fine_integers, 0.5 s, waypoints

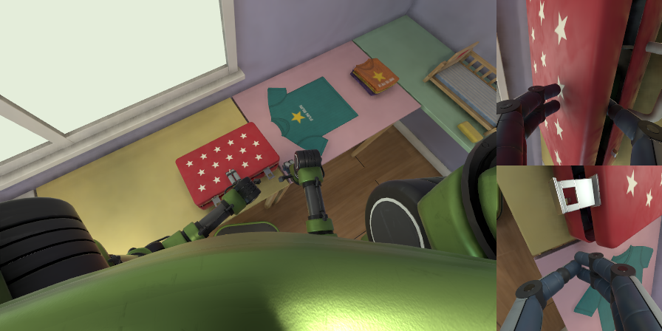R 388 -212 131, 50 15 -85, 81 24 53, 0, tips 0 -6 144, 12 3 146, -12 3 146. L 367 33 116, 67 32 -67, -61 -28 -74, 47, tips 0 33 145, 12 -32 147, -12 -32 147. Base. Head -6 69. Camera 87 -6 1001, 36 -4 -93, -10 -100 0
38772,-21152,13104,16371,22000,6257,0,0,-585,14421,1152,269,14621,-1151,271,14595,36655,3325,11620,-19976,12798,-5651,4728,0,3256,14543,1151,-3184,14655,-1152,-3180,14652,0,0,0,-979,12010

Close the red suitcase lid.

38752,-21162,13109,16374,22000,6261,0,0,-519,14378,1152,214,14607,-1151,198,14511,35208,2659,10722,-19995,12811,-5650,4601,0,3131,14523,1152,-3168,14633,-1152,-3159,14630,-2,15,-3,-959,12001
